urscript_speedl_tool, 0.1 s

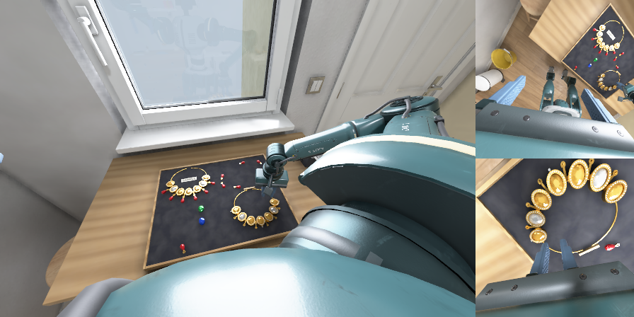R 119 542 361, 0 100 1, -100 0 8, 23. L -344 127 100, 0 100 0, 77 0 64, 110. Base. Head -39 44. Camera 1404, 0 69 72, 100 0 0

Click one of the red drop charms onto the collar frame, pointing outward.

speedl(in_tool([-0.140, 0.249, -0.017, 0.00, 0.00, 0.00]), a=5) # right
rq_move(203) # right
speedl(in_tool([0.000, 0.000, 0.000, 0.00, 0.00, 0.00]), a=5) # left
rq_move(0) # left
set_base([0.000, 0.000, 0.00])
set_head([0.00, 0.00])
